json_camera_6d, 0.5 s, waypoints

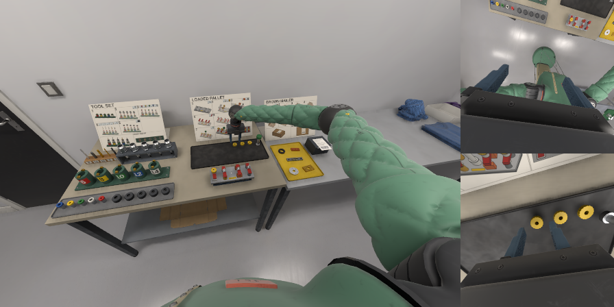R 33 -91 1048, 0 70 71, 98 -13 13, 48. L -319 -251 64, 0 70 71, 98 -13 12, 110. Base. Head -10 45. Camera 739, 0 -70 -71
{"right": {"position": [0.033, -0.091, 1.048], "rotation": [-0.183, -0.701, 0.689, 0.983, -0.128, 0.131], "gripper": 0.048}, "left": {"position": [-0.319, -0.251, 0.064], "rotation": [-0.174, -0.702, 0.690, 0.985, -0.126, 0.121], "gripper": 0.110}, "base": [0.000, 0.000, 0.000], "head": [-0.175, 0.784]}

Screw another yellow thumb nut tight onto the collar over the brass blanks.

{"right": {"position": [0.032, -0.065, 1.074], "rotation": [-0.183, -0.701, 0.690, 0.983, -0.129, 0.131], "gripper": 0.048}, "left": {"position": [-0.319, -0.251, 0.063], "rotation": [-0.174, -0.702, 0.690, 0.985, -0.125, 0.121], "gripper": 0.110}, "base": [0.000, 0.000, 0.001], "head": [-0.175, 0.784]}
